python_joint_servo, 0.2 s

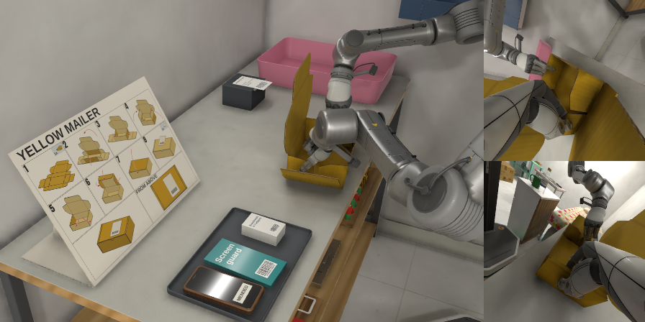R joints 36 36 -45 76 90 -69 -77, 587 -183 827, -1 6 -100, -20 98 6, 0, tips 18 47 132, 18 68 134, 7 50 67, -11 47 60. L joints 20 25 -49 97 32 -44 -45, 589 54 830, 50 2 -86, -5 100 0, 0, tips 17 -41 134, 18 -53 135, 7 -49 68, -11 -47 60. Torso joints 882. Base. Camera 210 1111 1512, 40 -75 -52, -88 -48 2
right.servo_j([0.628, 0.622, -0.789, 1.331, 1.575, -1.205, -1.342])
right.gripper.move(0.000)
right.move_thumb(0.018, 0.047, 0.132)
right.move_index(0.018, 0.068, 0.134)
right.move_middle(0.007, 0.050, 0.067)
right.move_ring(-0.011, 0.047, 0.060)
left.servo_j([0.343, 0.433, -0.849, 1.689, 0.553, -0.760, -0.790])
left.gripper.move(0.000)
left.move_thumb(0.017, -0.041, 0.134)
left.move_index(0.018, -0.053, 0.135)
left.move_middle(0.007, -0.049, 0.068)
left.move_ring(-0.011, -0.047, 0.060)
torso.move(0.882)
base.move(0.000, 0.000, 0.000)

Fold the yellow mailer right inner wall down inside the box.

right.servo_j([0.628, 0.591, -0.788, 1.255, 1.584, -1.197, -1.392])
right.move_thumb(0.019, 0.061, 0.126)
right.move_index(0.019, 0.058, 0.131)
right.move_middle(0.007, 0.049, 0.068)
left.servo_j([0.351, 0.431, -0.851, 1.677, 0.565, -0.760, -0.793])
left.move_thumb(0.015, -0.071, 0.120)
left.move_index(0.025, -0.020, 0.116)
left.move_middle(0.007, -0.048, 0.068)
torso.move(0.881)
